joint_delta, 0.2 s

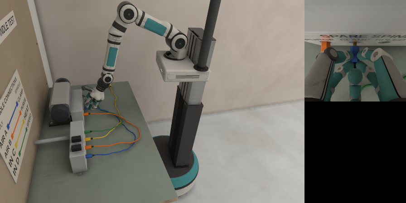R joints -8 56 110 -2 -17 145, 626 86 70, 50 8 -86, -59 -69 -41, 18, tips 0 -21 147, 19 -6 147, 5 8 145, 12 -17 93, -11 -3 145. Torso joints 863. Base. Camera 422 1256 904, -15 -82 -56, -99 14 7

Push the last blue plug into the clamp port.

R497517510521400486486t500500500i500500500m493490492r500500501l512504493 B500500500
